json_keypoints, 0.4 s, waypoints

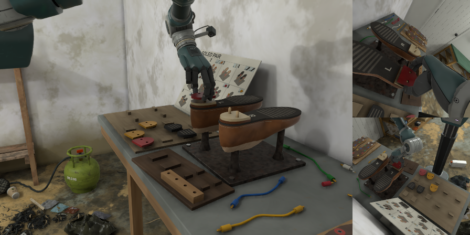R 530 -145 1011, 3 -3 -100, -9 -100 3, 53, tips 15 13 124, 24 82 126, 7 81 125, -10 42 58, -22 41 53. Base. Camera 51 -860 1226, 46 83 -32, 87 -49 0
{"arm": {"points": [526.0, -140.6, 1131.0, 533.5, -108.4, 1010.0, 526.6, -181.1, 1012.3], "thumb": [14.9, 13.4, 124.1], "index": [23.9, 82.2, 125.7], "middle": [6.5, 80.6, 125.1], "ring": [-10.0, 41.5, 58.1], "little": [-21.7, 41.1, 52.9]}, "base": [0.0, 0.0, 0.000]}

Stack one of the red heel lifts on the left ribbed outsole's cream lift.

{"arm": {"points": [526.0, -141.3, 1127.1, 532.8, -116.4, 1006.3, 527.3, -174.2, 1008.1], "thumb": [14.5, 19.1, 123.9], "index": [23.6, 79.1, 125.6], "middle": [6.4, 78.1, 124.7], "ring": [-10.0, 42.5, 58.1], "little": [-21.0, 40.2, 53.6]}}
